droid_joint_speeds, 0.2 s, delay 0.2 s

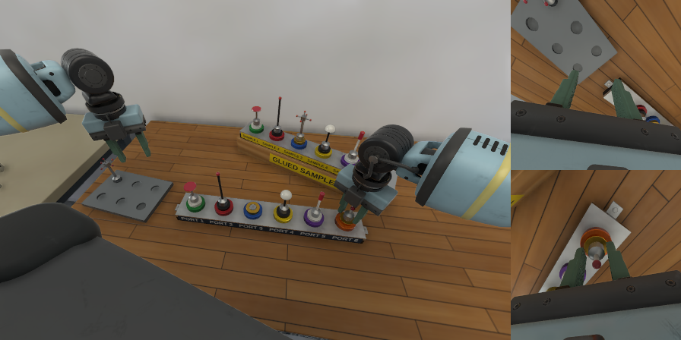R joints 109 18 -98 84 -91 82 -87, 524 -66 73, 0 -1 -100, -45 -89 1, 32. L joints 120 84 -94 106 93 -94 66, 410 491 164, 1 -2 -100, 70 -72 2, 51. Torso joints 453. Base. Head 24 45. Camera 160 33 520, 65 29 -71, 41 -91 0

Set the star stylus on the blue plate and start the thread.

[-0.01, 0.01, 0.01, 0.02, -0.02, 0.00, -1.52, 0.71, -0.16, 0.13, 0.04, -0.57, -0.05, 0.15, -0.55, 0.54, 0.000, 0.000, 0.000, 0.00, 0.00, 0.00]
